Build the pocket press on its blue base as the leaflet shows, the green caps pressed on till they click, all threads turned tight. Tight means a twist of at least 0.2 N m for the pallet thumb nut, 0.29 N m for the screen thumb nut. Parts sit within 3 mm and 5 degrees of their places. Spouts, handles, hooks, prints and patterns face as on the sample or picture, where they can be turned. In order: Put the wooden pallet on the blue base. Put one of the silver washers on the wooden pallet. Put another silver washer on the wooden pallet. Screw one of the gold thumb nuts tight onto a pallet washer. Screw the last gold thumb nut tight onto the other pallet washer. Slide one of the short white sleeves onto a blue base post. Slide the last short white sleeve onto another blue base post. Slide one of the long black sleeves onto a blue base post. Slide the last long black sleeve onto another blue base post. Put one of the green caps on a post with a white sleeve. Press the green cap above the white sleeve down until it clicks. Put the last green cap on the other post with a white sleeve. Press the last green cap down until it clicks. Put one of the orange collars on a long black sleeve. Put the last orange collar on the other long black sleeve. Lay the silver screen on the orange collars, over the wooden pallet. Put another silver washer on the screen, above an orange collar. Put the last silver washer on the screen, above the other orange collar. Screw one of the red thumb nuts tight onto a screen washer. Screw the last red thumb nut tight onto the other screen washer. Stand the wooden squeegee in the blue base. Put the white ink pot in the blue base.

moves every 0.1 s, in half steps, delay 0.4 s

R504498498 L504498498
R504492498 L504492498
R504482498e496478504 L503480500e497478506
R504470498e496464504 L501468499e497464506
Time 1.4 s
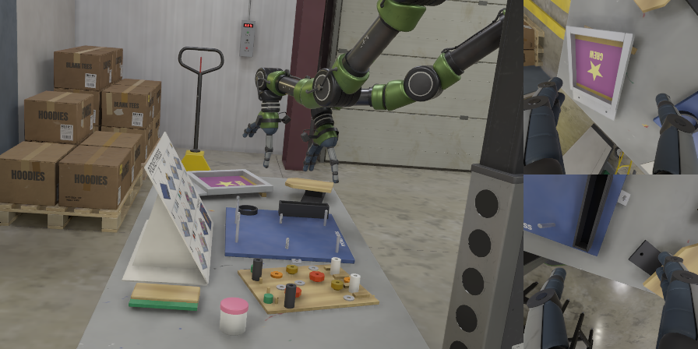C514 R557612717500600500450500587126t500425646i512574647m488574647e621534691 L505602742476588542544548424126t500575645i512426647m488426647e554539657

R504466498e496456504 L501464499e497458506
R504474498e496466504 L503474497e497468506
Re496478504 Le497480506
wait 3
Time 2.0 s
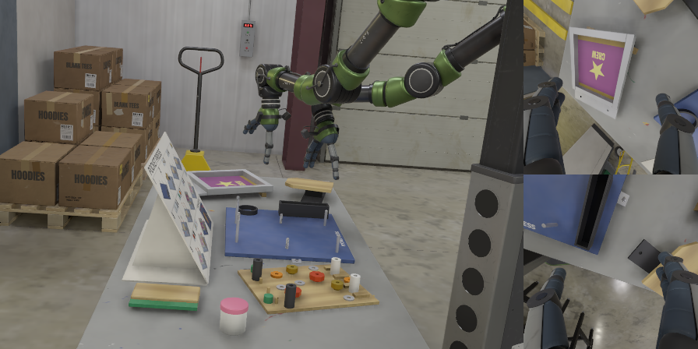C514 R557608717500600500450500587126t500425646i512574647m488574647e621531691 L505598743476588542544548424126t500575645i512426647m488426647e554536657

hold
hold
R503496497503510497500 L503484500503500503500
R503494497508520494500 L501466501507500504500
R501490496517536485500 L500438503513500507500
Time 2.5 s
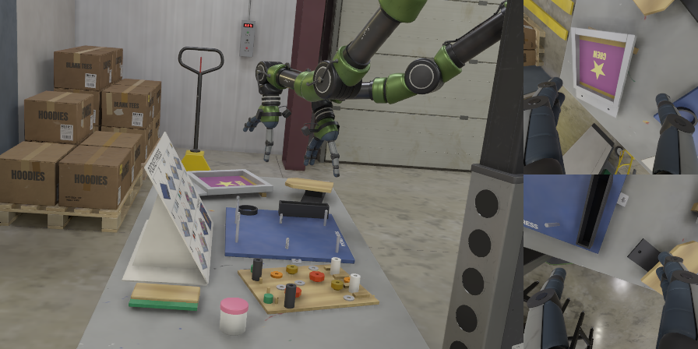C514 R557607717500600500450500587126t500425646i512574647m488574647e621529691 L505597743476588541544548424126t500575645i512426647m488426647e554534657

R501486496526546478500 L501414501517500511500
R500480494535540470500 L504396498521500512500
R498478493542522465500 L506392494521500512500
R500480492542492465500 L507406493517500511500
R501480493539466468500 L505428491514500508500
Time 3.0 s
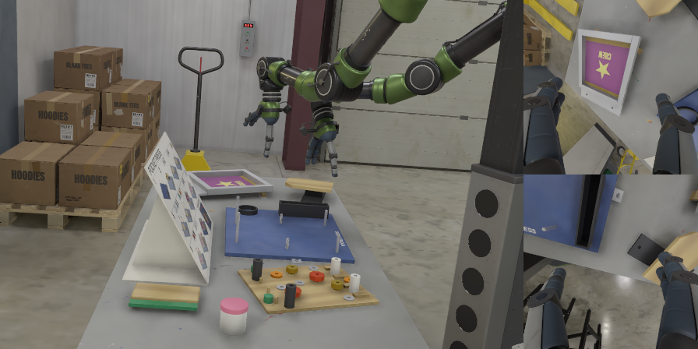C514 R557606717505600505461498592126t500425646i512574647m488574647e621529690 L505591743475586545543552426126t500575645i512426647m488426647e555535656

R503484494531456474500 L506456494
R504488496521460481500
R504492498513474490500 L504490498
hold
R504496498
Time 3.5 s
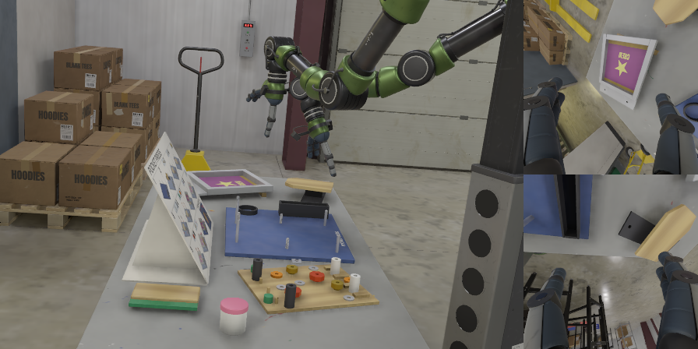C514 R557603717526592530462481591126t500425646i512574647m488574647e613523685 L505573743469577555539563433126t500575645i512426647m488426647e558540651

hold
R504496496500498500500
L503498497
R504498498
hold
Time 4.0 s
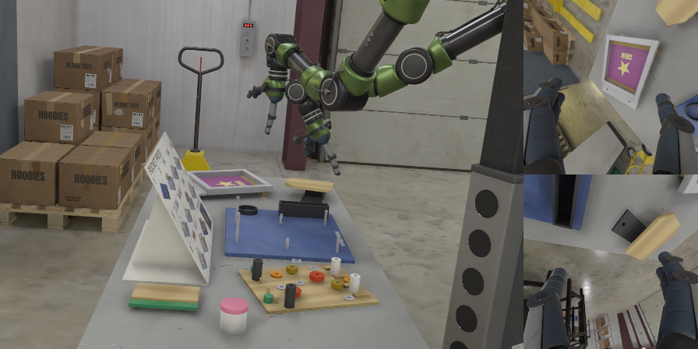C514 R556602717526588540448478582126t500425646i512574647m488574647e611522682 L505572742468577556538564434126t500575645i512426647m488426647e558541650

hold
hold
hold
hold
L504496498
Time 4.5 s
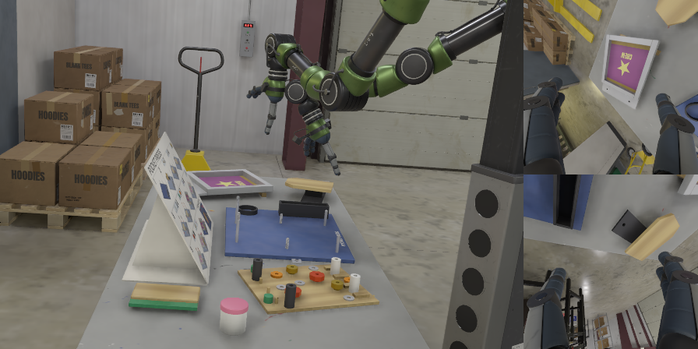C514 R556602716526588540447478582126t500425646i512574647m488574647e611522681 L505572742468576556538564434126t500575645i512426647m488426647e558541650

L507496498
hold
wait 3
B500500501
B501499507
B502497517
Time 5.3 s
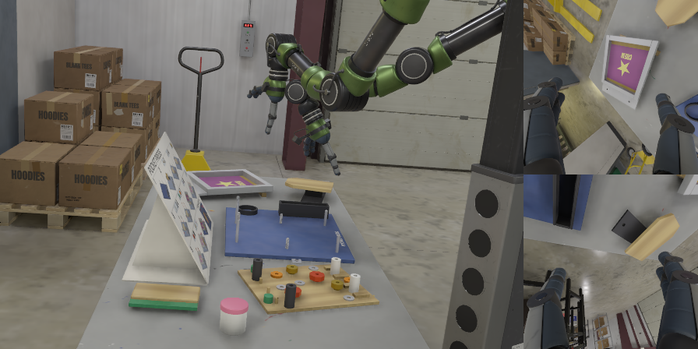C514 R556602717526588540447478582126t500425646i512574647m488574647e610521681 L505572742468576556538564434126t500575645i512426647m488426647e558541650

B504494530
B506492541
B508491551
B509490560
B509488568
B510487575
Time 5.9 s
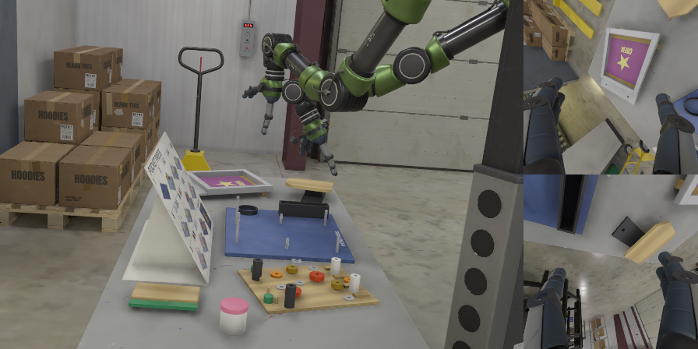C514 R552602714524588541443478580126t500425646i512574647m488574647e608521681 L500572737466577554541564436126t500575645i512426647m488426647e557541648

B511487579
R507496498 L504496498 B512486581
B512486581
B512486580
B511487577
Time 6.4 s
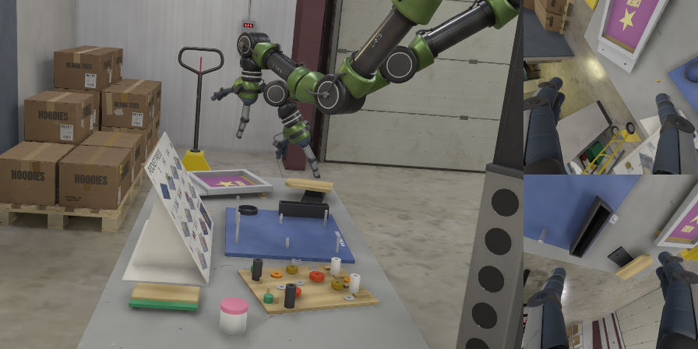C514 R534602698515588546427478565126t500425646i512574647m488574647e596521678 L478572709454577545555564446126t500575645i512426647m488426647e554541634

B510487572
B509489566
B508490557
B507492548
B505493537
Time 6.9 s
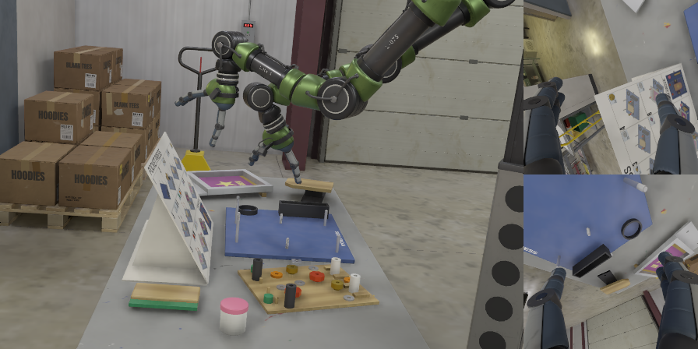C514 R517602672501588548412478541126t500425646i512574647m488574647e581522671 L460572667443577531568564464126t500575645i512426647m488426647e554541617

B504495525
B502498513
hold
hold
hold
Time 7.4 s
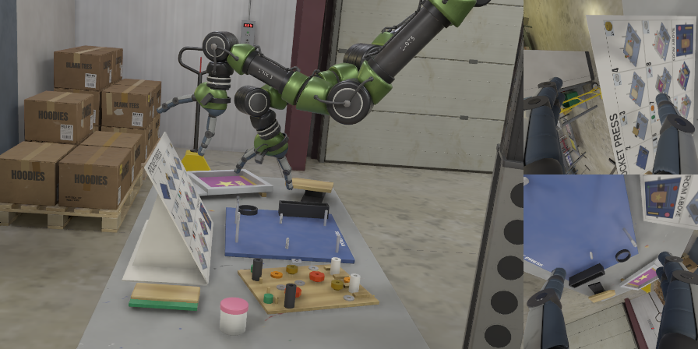C514 R510602652491588547405478523126t500425646i512574647m488574647e573522664 L455572635438577519573564478126t500575645i512426647m488426647e557541605

hold
hold
R503498506500502500500
R500498517499512501500
R498498534496524502500
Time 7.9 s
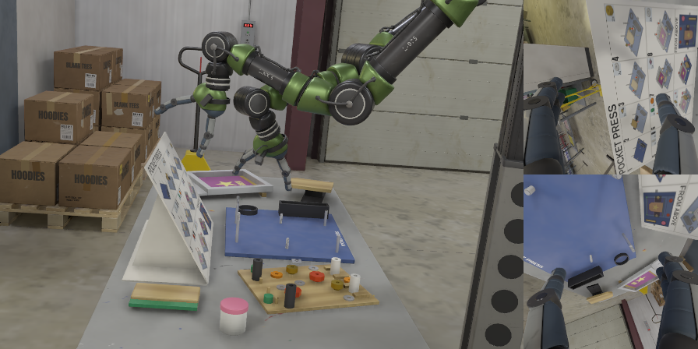C514 R509602649490588547405478521126t500425646i512574647m488574647e572522663 L455571632438576517574564480126t500575645i512426647m488426647e557541604

R493498560492546503500
R489500587490566504500 L506498500
R487500606489580506500 L515500495503492503500
R486500616487588507500 L528504491507484504500
R489500622487590510500 L550508479514470505500
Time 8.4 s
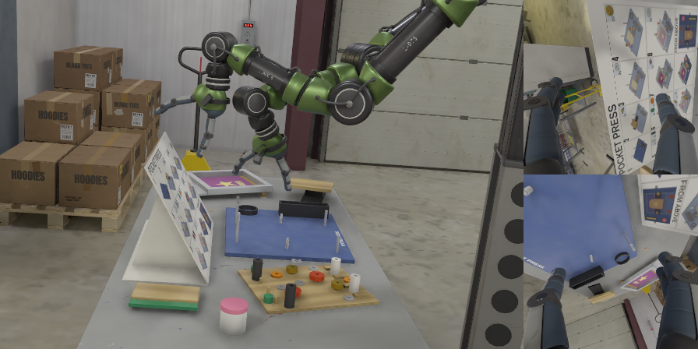C514 R509602651492588547406478526126t500425646i512574647m488574647e572522664 L455572632438577517574564480126t500575645i512426647m488426647e557541604

R492500625487590510500 L571512469519460507500
R496500629490590513500 L588514460524450507500
R500500633490590516500 L598518453527444504500
R507502640492590517500 L601522447528438499500
R515502647493588519500 L601526444528436494500
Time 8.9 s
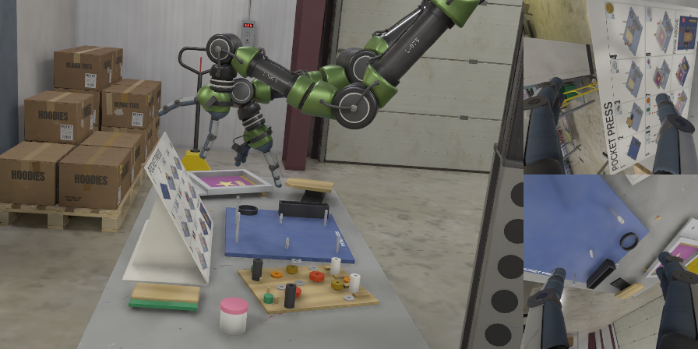C514 R506603670511591539431478569126t500425646i512574647m488574647e570526679 L458572630436575515574566487126t500575645i512426647m488426647e561544602

R525504651496582521500 L599530443527436489500
R537504652498574523500 L596534440525436485500
R551504649501560523500 L593538437525438480500
R564502644502548524500 L590544434525438477500
R575502638503534523500 L588548434523438473500
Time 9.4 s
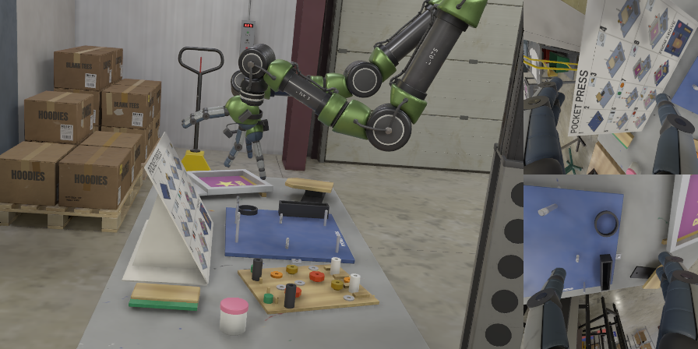C514 R506603695521595523486480597126t500425646i512574647m488574647e578536697 L475576621431572503571566526126t500575645i512426647m488426647e580554596

R586504632503524523500 L583552433522438471500
R596504625505510521500 L582552432521438470500
R605504619505500521500 L579554432522438468500
R611504612506490520500 L580554430522440468500
R616504608503484520500 L580554430522440468500
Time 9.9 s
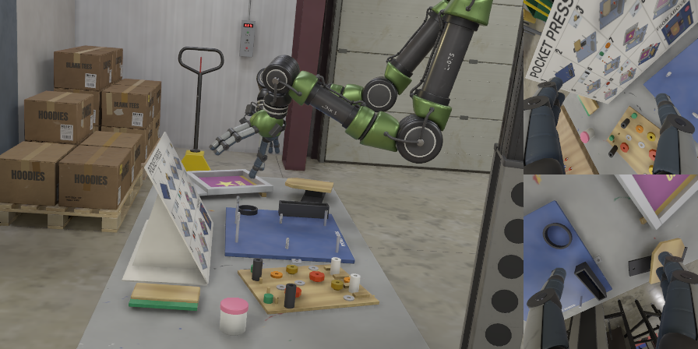C514 R515604724514598515528482594126t500425646i512574647m488574647e596547708 L493584608443581489559550564126t500575645i512426647m488426647e596558591

R618504602503478520500 L582550429522440468500
R615502596502476518500 L582548429523438470500
R599502578503476514500 L583546430525438471500
R578502560503482511500 L583542433525440474500
R549502536503488506500 L583538436525442477500
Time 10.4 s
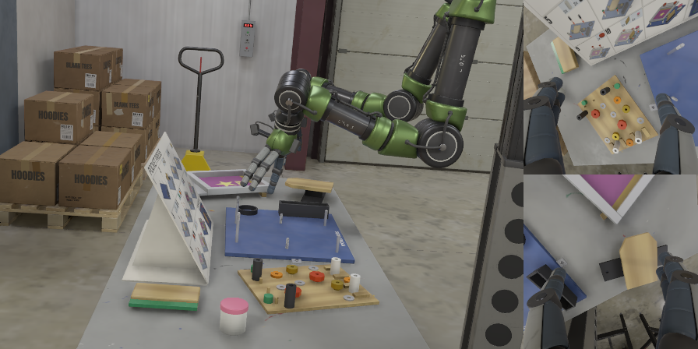C514 R534605747499599517532484594126t500425646i512574647m488574647e615554710 L509595595467593483535528589126t500575645i512426647m488426647e605559589

L578532442524446481500
L567524453519454485500
R504498501 L553516465514464491500
R503498500500500500500 L533508479508478494500
hold
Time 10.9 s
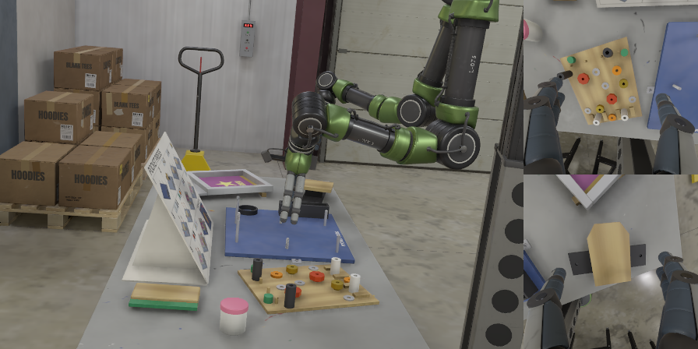C514 R552606762487598517520486597126t500425646i512574647m488574647e625556710 L525604581492599491499509600126t500575645i512426647m488426647e613559589

hold
hold
hold
hold
hold
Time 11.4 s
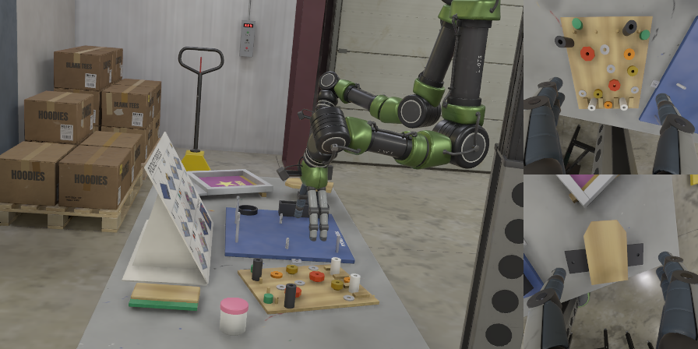C514 R553606763487598517519486597126t500425646i512574647m488574647e625556710 L535607575500600500477500597126t500575645i512426647m488426647e618558592

L503500497
R504498498 L501500496
hold
L501500496
hold
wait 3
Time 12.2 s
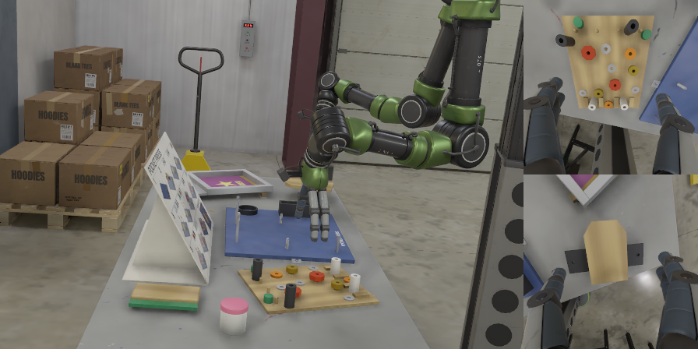C514 R553606763487598517519486597126t500425646i512574647m488574647e625557710 L535607575500600500476500597126t500575645i512426647m488426647e618558592

B499498493
B498495486
B498495485
hold
hold
hold
